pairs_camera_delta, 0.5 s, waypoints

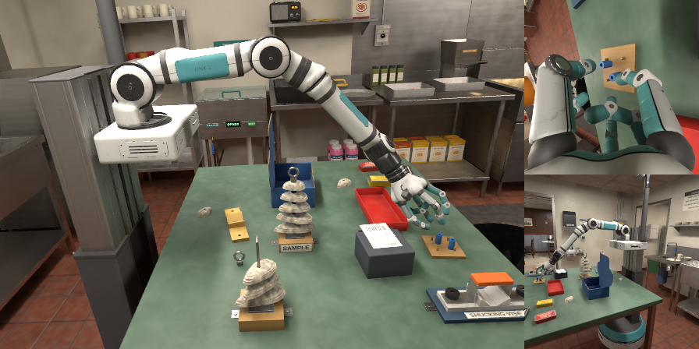R 480 131 1005, 57 82 -3, -15 14 98, 46, tips 0 -49 146, 22 -7 147, -12 -17 93, -14 18 147, -47 -15 147. Base. Camera 633, -5 -91 -41

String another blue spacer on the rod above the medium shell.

position x=+20 y=+27 z=+0 rotation rx=-0.1 ry=-0.5 rz=-0.1 grip=-1 thumb thumb_x=+0 thumb_y=+0 thumb_z=+1 index index_x=-1 index_y=+0 index_z=+0 middle middle_x=+0 middle_y=+1 middle_z=+0 ring ring_x=+0 ring_y=-1 ring_z=+0 little little_x=+0 little_y=-1 little_z=+0
